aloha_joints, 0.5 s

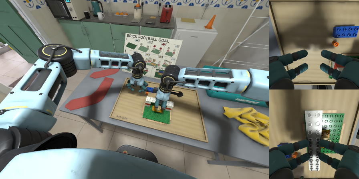R joints 100 27 -110 106 -86 73 77, 422 -58 71, 1 0 -100, -100 1 -1, 20, tips 19 -18 108, 19 18 108, -19 18 107, -19 -18 108. L joints 95 28 -106 92 -86 76 -28, 486 94 62, -1 0 -100, -1 -100 0, 27, tips 18 22 109, 19 -22 108, -19 -22 109, -19 22 109. Torso joints 655. Base. Camera 124 18 548, 59 15 -79, 24 -97 0
[1.650, 0.496, -1.854, 1.599, -1.500, 1.322, -0.493, 0.25, 0.018, 0.022, 0.109, 0.019, -0.022, 0.108, -0.019, -0.022, 0.109, -0.019, 0.022, 0.109, 1.743, 0.468, -1.915, 1.842, -1.496, 1.271, 1.345, 0.18, 0.019, -0.018, 0.108, 0.019, 0.018, 0.108, -0.019, 0.018, 0.107, -0.019, -0.018, 0.108, 0.655, 0.000, 0.000, 0.000]

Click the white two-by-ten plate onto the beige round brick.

[1.648, 0.491, -1.852, 1.585, -1.495, 1.325, -0.503, 0.24, 0.018, 0.022, 0.109, 0.019, -0.022, 0.108, -0.019, -0.022, 0.108, -0.019, 0.022, 0.108, 1.724, 0.459, -1.926, 1.823, -1.506, 1.259, 1.337, 0.05, 0.019, -0.015, 0.107, 0.019, 0.015, 0.106, -0.019, 0.015, 0.106, -0.019, -0.014, 0.106, 0.654, 0.000, 0.000, 0.000]
